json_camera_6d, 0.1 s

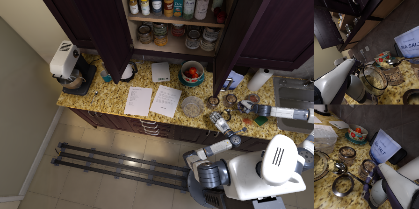R 631 39 1330, -15 47 87, -19 -88 44, 0, tips 18 36 106, 19 54 108, 7 44 69, -10 41 61, -22 40 55. L 457 104 1313, -14 -28 95, 54 78 31, 86, tips 15 4 124, 21 -97 125, 4 -96 126, -13 -92 122, -27 -94 108. Base. Camera 1389, -6 -42 -91
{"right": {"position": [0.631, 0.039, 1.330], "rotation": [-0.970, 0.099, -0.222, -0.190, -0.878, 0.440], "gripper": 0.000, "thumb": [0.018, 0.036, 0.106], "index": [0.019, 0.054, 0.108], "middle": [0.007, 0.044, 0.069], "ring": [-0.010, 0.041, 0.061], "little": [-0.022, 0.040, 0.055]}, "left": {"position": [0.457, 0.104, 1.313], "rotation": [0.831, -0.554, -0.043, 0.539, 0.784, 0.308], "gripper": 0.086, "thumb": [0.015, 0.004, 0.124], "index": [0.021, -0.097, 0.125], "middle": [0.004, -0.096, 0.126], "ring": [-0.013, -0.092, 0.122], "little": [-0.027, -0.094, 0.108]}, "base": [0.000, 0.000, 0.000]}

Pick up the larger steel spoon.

{"right": {"position": [0.624, 0.012, 1.347], "rotation": [-0.960, 0.104, -0.262, -0.212, -0.879, 0.427], "gripper": 0.000, "thumb": [0.019, 0.039, 0.104], "index": [0.019, 0.052, 0.106], "middle": [0.006, 0.044, 0.069], "ring": [-0.010, 0.041, 0.060], "little": [-0.021, 0.040, 0.055]}, "left": {"position": [0.455, 0.106, 1.320], "rotation": [0.786, -0.599, -0.157, 0.618, 0.744, 0.255], "gripper": 0.071, "thumb": [0.015, -0.037, 0.122], "index": [0.021, -0.072, 0.126], "middle": [0.005, -0.084, 0.125], "ring": [-0.013, -0.088, 0.122], "little": [-0.027, -0.094, 0.107]}, "base": [0.000, 0.000, 0.000]}
